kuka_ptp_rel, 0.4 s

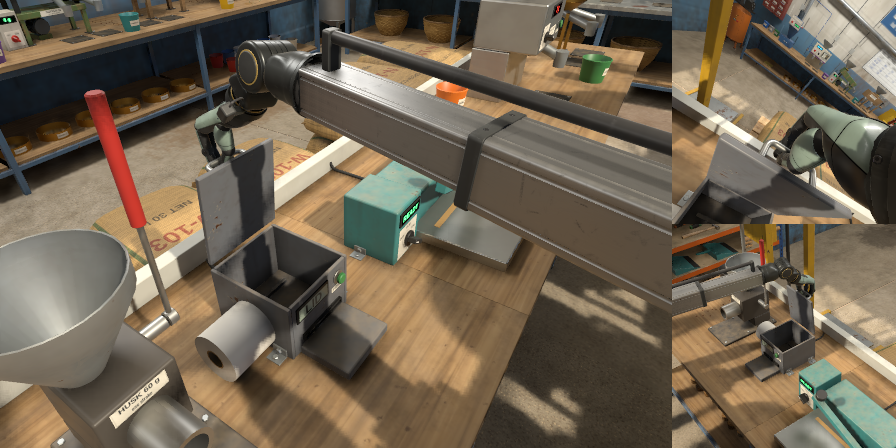R joints 12 93 235 226 10 -53 -15, 1016 -164 1023, 7 0 -100, 100 0 7, 0, tips 15 45 122, 23 50 125, 5 50 124, -12 45 121. Torso joints 670. Camera 450 292 1407, 46 -66 -59, -82 -57 -1

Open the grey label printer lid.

PTP_REL {A1 -0.02, A2 0.35, A3 1.4, A4 1.4, A5 -0.06, A6 -0.33, A7 0.10}
SET_thumb({thumb_x -4.1, thumb_y -11.6, thumb_z 3.6})
SET_index({index_x 3.5, index_y 11.3, index_z 4.0})
SET_middle({middle_x 0.6, middle_y 4.6, middle_z 1.3})
SET_ring({ring_x 0.0, ring_y 2.3, ring_z 0.0})
